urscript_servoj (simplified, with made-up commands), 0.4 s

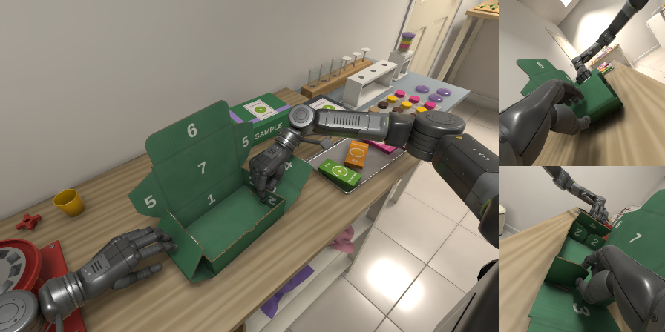R joints 83 45 -82 80 137 -65 -67, 500 -116 39, -13 35 -93, 2 94 35, 0, tips 16 44 119, 22 55 124, 5 41 64, -9 38 58, -20 38 54. L joints 63 58 -57 88 145 -64 -78, 485 184 78, 5 -61 -79, -6 79 -61, 38, tips 15 -36 124, 21 -89 125, 4 -90 125, -13 -90 121, -28 -95 107. Torso joints 230. Base. Camera 167 178 585, 57 -43 -70, -63 -77 -4
right: servoj([1.4553, 0.7803, -1.4316, 1.3995, 2.3874, -1.1294, -1.1655])
right: rq_move(255)
right: set_thumb([0.016, 0.044, 0.119])
right: set_index([0.022, 0.055, 0.124])
right: set_middle([0.005, 0.041, 0.064])
right: set_ring([-0.009, 0.038, 0.058])
right: set_little([-0.020, 0.038, 0.054])
left: servoj([1.1068, 1.0162, -1.0017, 1.5320, 2.5253, -1.1124, -1.3663])
left: rq_move(153)
left: set_thumb([0.015, -0.036, 0.124])
left: set_index([0.021, -0.089, 0.125])
left: set_middle([0.004, -0.090, 0.125])
left: set_ring([-0.013, -0.090, 0.121])
left: set_little([-0.028, -0.095, 0.107])
set_torso([0.230])
set_base([0.000, 0.000, 0.0000])

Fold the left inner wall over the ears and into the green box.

right: servoj([1.4429, 0.7653, -1.4383, 1.3674, 2.4002, -1.1537, -1.1644])
right: set_thumb([0.019, 0.051, 0.117])
right: set_index([0.021, 0.043, 0.118])
right: set_middle([0.005, 0.040, 0.064])
right: set_ring([-0.010, 0.038, 0.059])
right: set_little([-0.020, 0.039, 0.056])
left: servoj([1.1132, 0.9574, -1.0461, 1.5742, 2.4971, -1.0061, -1.3462])
left: rq_move(155)
left: set_thumb([0.015, -0.037, 0.124])
left: set_little([-0.027, -0.095, 0.107])
set_torso([0.229])
set_base([0.000, 0.000, 0.0002])
